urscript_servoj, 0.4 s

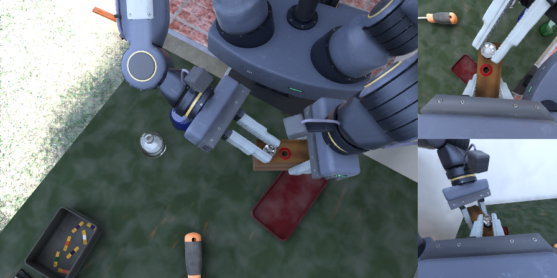R joints -3 25 7 102 67 55 63, 478 27 194, 13 96 -24, 99 -14 -1, 18. L joints -11 19 13 94 -14 65 -38, 452 82 140, 10 -23 -97, -92 -40 0, 40. Torso joints 418. Camera 644 -2 636, -31 -13 -94, -40 92 0
servoj([-0.0584, 0.4373, 0.1172, 1.7853, 1.1763, 0.9604, 1.0953]) # right
rq_move(213) # right
servoj([-0.1932, 0.3309, 0.2330, 1.6438, -0.2425, 1.1405, -0.6630]) # left
rq_move(163) # left
set_torso([0.418])

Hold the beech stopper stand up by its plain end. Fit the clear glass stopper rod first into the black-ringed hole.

servoj([-0.0688, 0.4260, 0.1123, 1.7765, 1.1568, 0.9571, 1.1247]) # right
rq_move(255) # right
servoj([-0.1874, 0.3235, 0.2354, 1.6461, -0.2319, 1.1339, -0.6704]) # left
rq_move(255) # left
